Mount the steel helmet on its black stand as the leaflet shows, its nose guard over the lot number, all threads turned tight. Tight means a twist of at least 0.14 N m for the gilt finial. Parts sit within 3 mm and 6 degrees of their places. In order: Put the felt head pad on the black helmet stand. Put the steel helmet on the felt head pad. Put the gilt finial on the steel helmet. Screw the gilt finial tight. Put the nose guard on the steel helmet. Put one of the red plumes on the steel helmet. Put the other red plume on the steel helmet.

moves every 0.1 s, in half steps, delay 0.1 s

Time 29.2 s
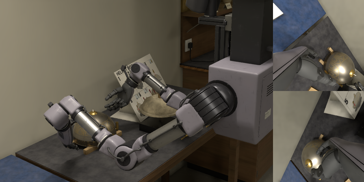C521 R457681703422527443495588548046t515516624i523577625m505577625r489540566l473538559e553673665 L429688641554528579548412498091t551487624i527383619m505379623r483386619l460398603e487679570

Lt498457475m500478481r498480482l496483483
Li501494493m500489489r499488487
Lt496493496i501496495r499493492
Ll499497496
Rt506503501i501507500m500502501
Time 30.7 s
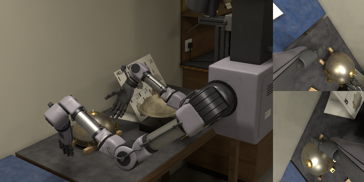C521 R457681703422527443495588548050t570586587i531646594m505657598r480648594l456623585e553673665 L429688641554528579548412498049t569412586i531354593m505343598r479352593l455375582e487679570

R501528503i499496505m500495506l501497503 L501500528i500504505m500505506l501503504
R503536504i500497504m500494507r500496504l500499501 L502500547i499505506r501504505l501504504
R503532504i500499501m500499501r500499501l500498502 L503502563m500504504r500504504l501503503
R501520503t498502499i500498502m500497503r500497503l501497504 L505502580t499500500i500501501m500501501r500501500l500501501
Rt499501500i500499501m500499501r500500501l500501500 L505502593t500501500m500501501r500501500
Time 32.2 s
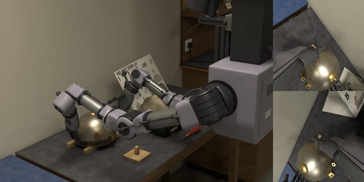C521 R457689704422527443495588548042t569588586i530640601m505650606r481638605l456619589e555675664 L430689675554527580548412497042t569412586i530360601m505350606r480358602l456381589e489661595

R490534490 L510534510
R483524482 L517524516
R479512480 L519514519
R477504479r500502497 L520504522
R474500473r500502497 L524500527r500499498
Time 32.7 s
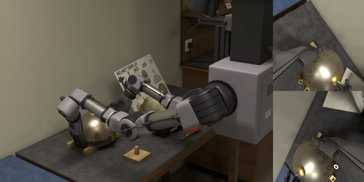C521 R454695700423529443497587549043t569588586i530640601m505651604r480640603l456619589e554675662 L433695679554528580548413498043t569412586i530360601m505348604r480357600l456381589e491663597

R471500469m500497504r500501498 L530500529m500504504
R469502465m500494506r500499500 L531502532m500506507
R469502465m500491510r500497502 L534502534m500508510r500504504
R473502470i500497503m500489512r501494505 L531502530i499504504m500511512r501506506
R477502472i499495505m500486516r501492507 Li499506507m500513515r501508508
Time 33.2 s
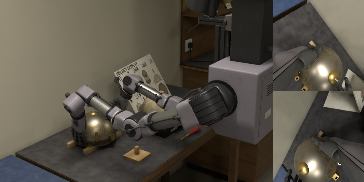C521 R450695697423535446502585553048t569588586i530644596m505658596r480648593l456619589e551672659 L436695682550534579552415504048t569412586i530356596m505342597r479352593l456381589e495665600

Ri499493507m500483518 L525502525i499507508m500516517r501510510
Ri499492508m500480521 Li499508509m500517517r501510510
Ri499491509m500478522r501491510 Li499509509m500519518r501510509
Ri499491509m500476523r501490511 Li499509509m500520519r501509508
R482494475i499490510m500474524r501489512 L527494526i499510509m500521520
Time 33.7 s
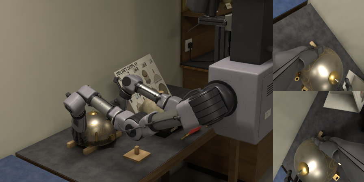C521 R450695697423536447503584553048t569588586i530643597m505658596r480647593l456619589e550672658 L436695682550536579553415505047t569412586i530357597m505344598r480353594l456381589e495665600

R480480474i499490510m500473525r501488513 L527480526i499510510m500523521r501512511
R478460473i499490510m500471526r501487514 L527460526i499511511m500524522
R476438473i499490510m500469526r502486515 L524440527i499512511m500526523r501512512
R473422474i499490510m500468526r502484517 L523424530i499512511m500528524r501513513
R473406474m500467526r502483516 L524410531i499512511m500529524r502514514
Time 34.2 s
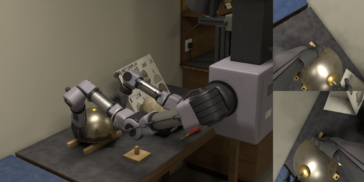C521 R451688698423536447503585553045t569588586i530641600m505655600r480645597l456619589e550671659 L436687681549535580553415505046t569412586i530358599m505344599r480355595l456381589e495664601

R474396473i499491509m500466526r502483516 L529402531i499512511m500530525r502515515
R473392470i499491508r502482516 L529398531m500532525r502516516
R473392470m500467525 L529396531i499512511m500532525r502516516
R471396469i499492507m500466525r502482516 L528400533m500533525r502517516
R472406467i499493506r502481516 L530410534m500534525
